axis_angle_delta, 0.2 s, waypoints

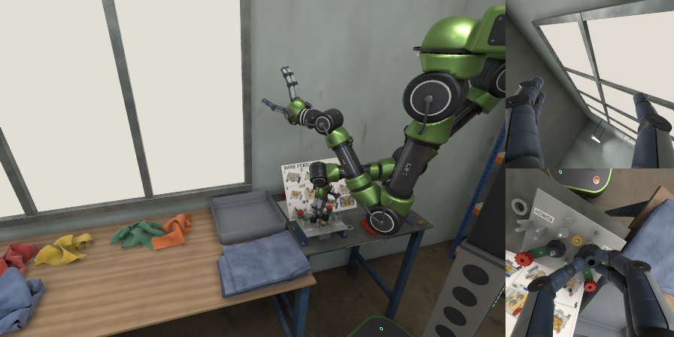R 469 111 163, -1 3 -100, -25 97 3, 12, tips 0 -15 145, 12 15 146, -12 13 146. L 561 328 739, 77 17 62, 60 13 -79, 126, tips 0 75 145, 12 -74 147, -12 -74 147. Base. Camera -204 973 924, 73 -52 -45, -58 -81 -1

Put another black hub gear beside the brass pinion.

right position: 0.0 0.5 -1.0; rotation: 0.62 -0.32 0.71 0.6; gripper: 0.0; thumb: 0.0 0.8 -0.3; index: 0.0 -0.9 -0.3; middle: 0.0 -0.7 -0.2
left position: 0.0 -0.1 0.0; rotation: 0.01 0.90 -0.44 0.5; index: 0.0 0.0 0.0; middle: 0.0 0.0 0.0
base: 0.0 0.0 0.0
